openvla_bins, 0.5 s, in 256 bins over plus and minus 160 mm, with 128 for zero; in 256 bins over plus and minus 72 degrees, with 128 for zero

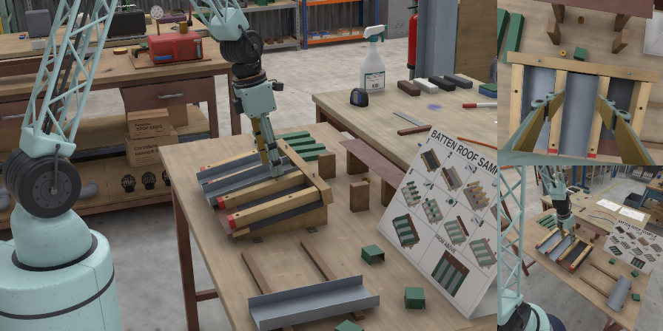R 62 -10 1807, 24 88 42, 27 35 -90, 85. Base. Camera 816, -6 -92 -38

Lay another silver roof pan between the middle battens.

132 132 130 128 128 127 110 128 128 128
